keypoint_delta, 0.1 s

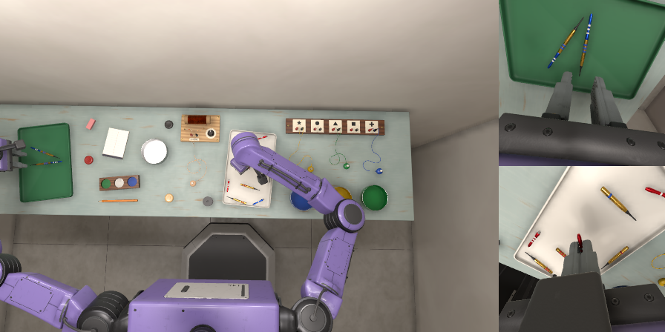R 0 1097 142, 0 100 -8, 72 6 69, 5. L -737 1063 152, -1 100 0, 12 1 -99, 28. Base. Camera 1169, 1 99 13, 100 -1 0

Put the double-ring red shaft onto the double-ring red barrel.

R501476506512497486491499489 L500485501500500498500501498 B500500500
